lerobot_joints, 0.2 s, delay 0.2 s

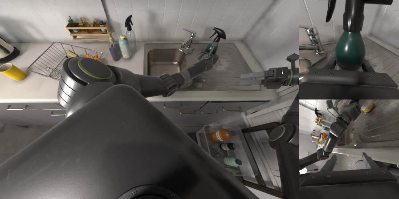R joints 63 12 41 71 -107 -22, 657 -67 175, -25 78 -57, 57 -35 -74, 82. L joints 49 -2 45 -49 -34 -124, 842 178 90, 92 25 -31, 26 -97 0, 68. Torso joints 775. Camera 104 44 572, 32 32 -89, 70 -71 0
{"right_j1.pos": 63.2, "right_j2.pos": 11.7, "right_j3.pos": 40.8, "right_j4.pos": 70.7, "right_j5.pos": -107.5, "right_j6.pos": -22.0, "right_grip.pos": 75, "left_j1.pos": 49.3, "left_j2.pos": -2.0, "left_j3.pos": 45.3, "left_j4.pos": -48.7, "left_j5.pos": -34.1, "left_j6.pos": -124.1, "left_grip.pos": 62, "t1.pos": 774.7}

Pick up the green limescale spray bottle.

{"right_j1.pos": 63.2, "right_j2.pos": 11.7, "right_j3.pos": 41.0, "right_j4.pos": 70.7, "right_j5.pos": -107.5, "right_j6.pos": -21.9, "right_grip.pos": 75, "left_j1.pos": 48.9, "left_j2.pos": -2.2, "left_j3.pos": 46.3, "left_j4.pos": -48.2, "left_j5.pos": -34.5, "left_j6.pos": -124.9, "left_grip.pos": 53, "t1.pos": 774.7}
